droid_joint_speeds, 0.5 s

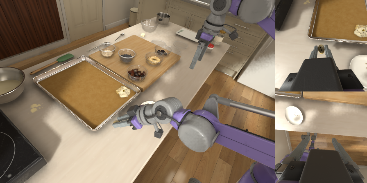R joints 7 9 60 1 80 -7, 436 -226 227, 0 0 -100, 0 -100 0, 80. L joints -8 3 103 -21 42 29, 550 149 62, 65 13 -75, 20 -98 0, 24. Torso joints 243. Camera 326 428 588, 36 -62 -70, -79 -60 12

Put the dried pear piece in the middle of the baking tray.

[0.00, 0.00, 0.00, 0.00, 0.00, 0.00, 0.00, 0.00, 0.69, -0.32, 0.31, -0.09, -0.48, 0.72, 0.000]
